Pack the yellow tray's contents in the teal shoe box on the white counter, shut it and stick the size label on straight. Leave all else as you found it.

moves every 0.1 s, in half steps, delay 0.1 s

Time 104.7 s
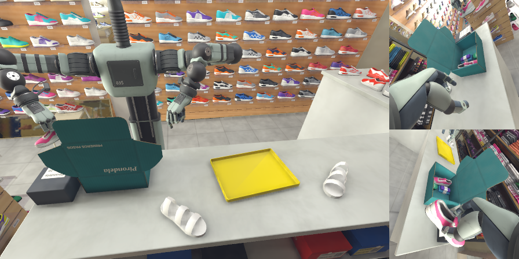C536 R366602384495600503583505444014t513520604i513556605m505538553r492536547e297555436 L478602397500600500569500572027t512488604i513433605m505463562r491466555e537556466

hold
hold
R520504497500490500500
R543510490500480500500
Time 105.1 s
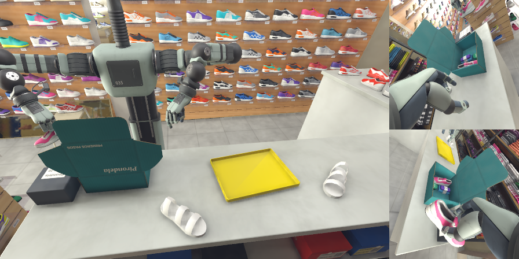C536 R366602384495600503583505445014t513520604i513556605m505538553r492536547e297555435 L478602397500600500569500572027t512488604i513433605m505463562r491466555e537556466

R567518481500468500500
R585522476500460500500
R593524475498456500500
R593524475498454500500
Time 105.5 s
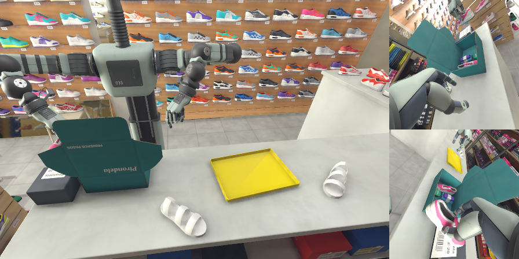C536 R382607379494600502595506469014t513520604i513556605m505538553r492536547e310552420 L478602397500600500569500572027t512488604i513433605m505463562r491466555e537556466

R591522475498456498500e586500430
R587522476498458498500e591504436
R571518482498466500500e580502452
R551512487500474500500
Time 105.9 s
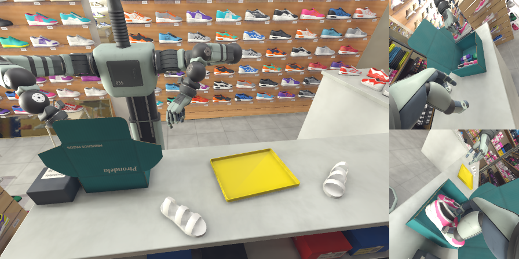C536 R403612373495600500600505502014t513520604i513556605m505538553r492536547e328552407 L478602397500600500569500572027t512488604i513433605m505463562r491466555e537556466

R524504495
R504500500
R496498504498500500500
hold
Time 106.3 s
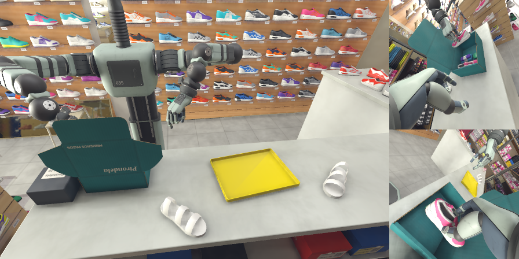C536 R408613371494600499599506510014t513520604i513556605m505538553r492536547e333552405 L478602397500600500569500572027t512488604i513433605m505463562r491466555e537556466

R498500502
R500512502
R500524504500502500500
R498544506
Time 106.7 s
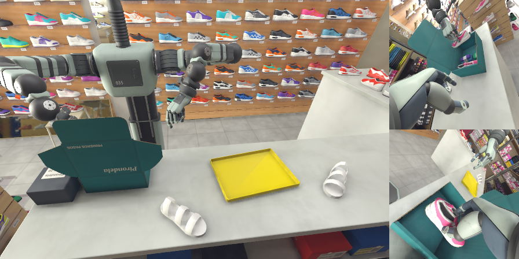C536 R408615371494600499599506510014t513520604i513556605m505538553r492536547e333553405 L478602397500600500569500572027t512488604i513433605m505463562r491466555e537556466

R496562504
R498570502500500498500
R498570502
R498564502e502542492
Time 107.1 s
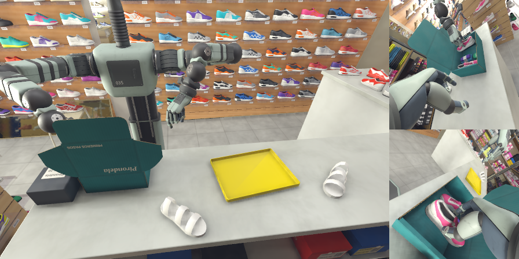C536 R408631372495600499599505509014t513520604i513556605m505538553r492536547e333560403 L478602397500600500569500572027t512488604i513433605m505463562r491466555e537556466

R500552504
R500532504
R498518502
R498508502
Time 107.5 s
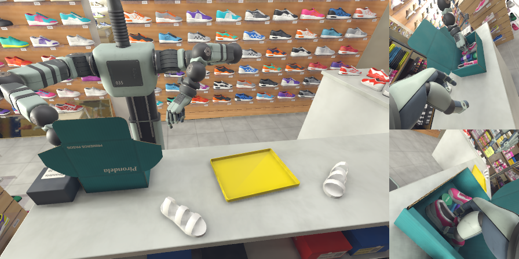C536 R408639372495600499599505509014t513520604i513556605m505538553r492536547e334566402 L478602397500600500569500572027t512488604i513433605m505463562r491466555e537556466

hold
hold
Rt500509498i501492498
R498496502t501500500i500499500
Rt500499500i500501500
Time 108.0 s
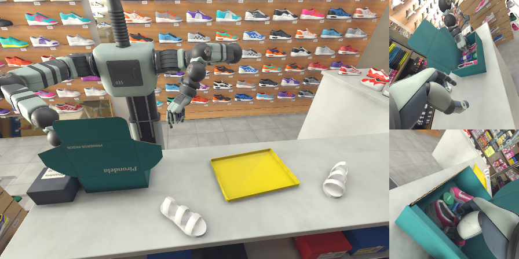C536 R408640372495600499599506509017t513519604i512557605m505538553r492536547e334566402 L478602397500600500569500572027t512488604i513433605m505463562r491466555e537556466

hold
Rt500500499i500500499
R498496502i500500499
Rt500496500i500504500
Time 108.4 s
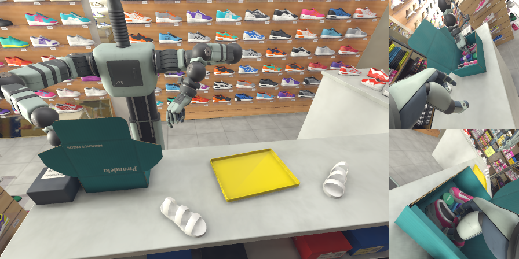C536 R408639372495600499599505509019t513517604i512559605m505538553r492536547e333565402 L478602397500600500569500572027t512488604i513433605m505463562r491466555e537556466

R500494502t500493500i501508500m500499504r500499504
R500480502i501508501m500500505
R498462504t499497500i500504500m500500505r500499505
R498440504i500501500m500500505r500499505
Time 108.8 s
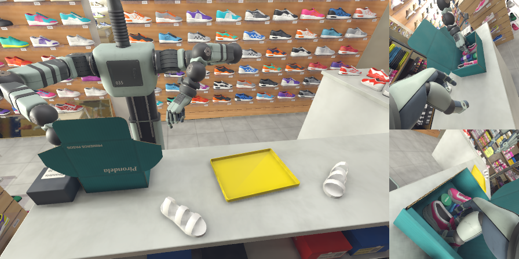C536 R408635372495600499599505509029t513511604i513567605m505538558r492534551e333563403 L478602397500600500569500572027t512488604i513433605m505463562r491466555e537556466

R498424502t500501500m500499504
R496418502m500499503e496462508
R490422503500504500500r500500501e494468510
R471434511500514500500
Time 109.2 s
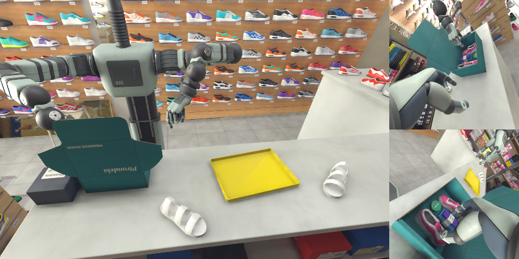C536 R407616372495600499600505507028t513512604i513567605m505537562r492534555e331555405 L478602397500600500569500572027t512488604i513433605m505463562r491466555e537556466

R449448519500524498500
R425462526500532498500
R410472530500540496500
R408474531500542496500
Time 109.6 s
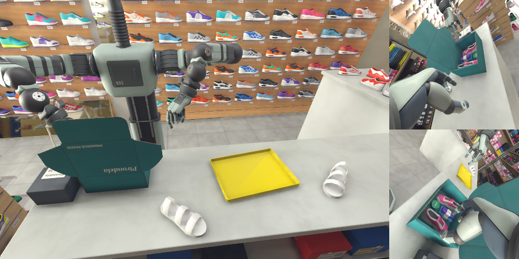C536 R390608377497600499598503480027t513512604i513567605m505537562r492534555e314553416 L478602397500600500569500572027t512488604i513433605m505463562r491466555e537556466

R410474532500542496500
R410474530500542498500e430518577
R414476530500540498500
R431480525500532498500
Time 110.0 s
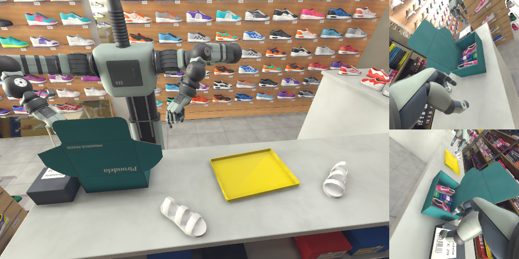C536 R373604383499600499589500454027t513512604i513567605m505537562r492534555e298556433 L478602397500600500569500572027t512488604i513433605m505463562r491466555e537556466

R449486517502524498500
R474492509502512500500
hold
R502500500500500500500
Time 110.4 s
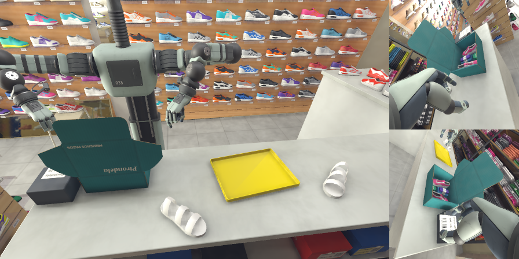C536 R365602385500600500583500444027t513512604i513567605m505537562r492534555e294557439 L478602397500600500569500572027t512488604i513433605m505463562r491466555e537556466

hold
B499500500
B490500500
B475499500
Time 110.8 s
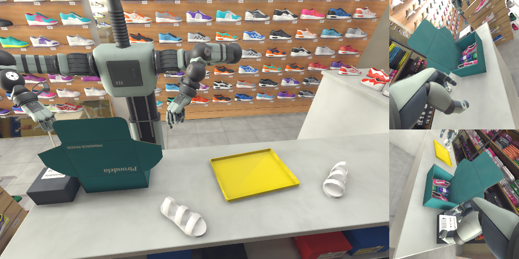C536 R365603386500600501583500444027t513512604i513567605m505537562r492534555e294558441 L478603398500600501569500572027t512488604i513433605m505463562r491466555e537556467

B461498501
B453497501
B453497501
B462498500
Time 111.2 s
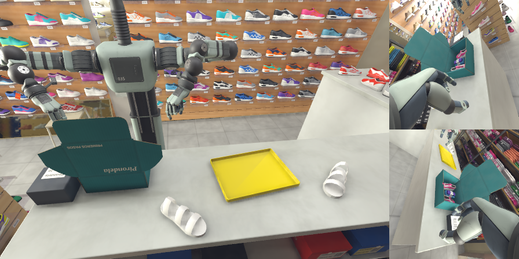C536 R362601407500600499583499444027t513512604i513567605m505537562r492534555e291558460 L475601419500600499569501572027t512488604i513433605m505463562r491466555e534556487

B478499500
hold
hold
hold
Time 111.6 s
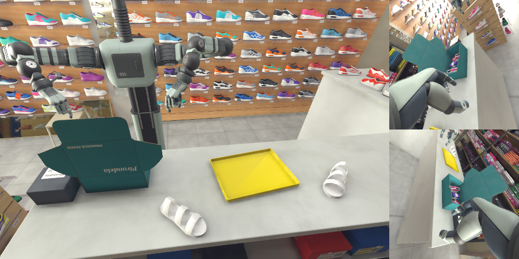C536 R362602410500600500583500444027t513512604i513567605m505537562r492534555e291557464 L474602423500600500569500572027t512488604i513433605m505463562r491466555e533556491

hold
hold
hold
hold
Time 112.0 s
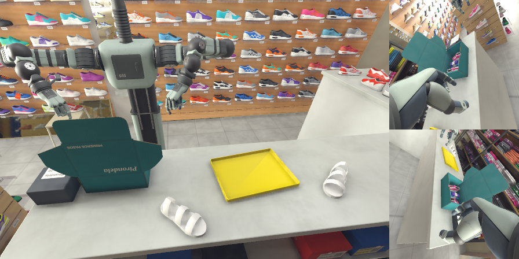C536 R362602411500600500583500444027t513512604i513567605m505537562r492534555e290558465 L474602423500600500569500572027t512488604i513433605m505463562r491466555e533556492

hold
hold
hold
R510500500500506498500t500503500i500497500 L491486490500494504500t500497500i500503500
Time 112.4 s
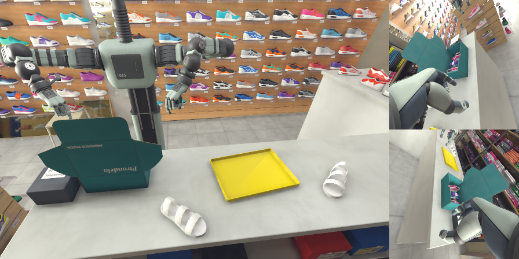C536 R362602410500600500583500444027t513512604i513567605m505537562r492534555e290558465 L474602422500600500569500572027t512488604i513433605m505463562r491466555e533556492

R520504495500514494500t500505500i500496500 L477472473500488510500t500495500i500505500
R533510486502520490500i500495500 L466462450499482514500i500505500
R543514476503526488500t500500501i499500500 L457452434501476518500t500499500i500501500
R547516474503530488500t500505500i500495500 L454448426501472520500t501494499i501506499m500500499r500500499
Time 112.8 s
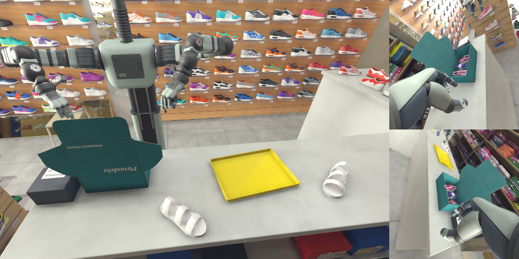C536 R369604407507600501574496433022t513516604i513563605m505537562r492534555e293557460 L467594412490599500558506581021t513484604i513438605m505463562r491466555e529551483

R547516476503530488500t500500501i500499500 L452448425499472520500t500500501i500501500m500501500r501500500
R547514478503528488500t500501500 L453448432499474520500t500499500i500502500
R547512478501530486500t500508499i501492499m500500499r500500499 L453446434501474522500t501491499i501508499m500500499r500500499
R547514478501530486500t500501500i500499500m500500501r500500501 L453446434501474522500t500499500i500499500m500499500r499500500
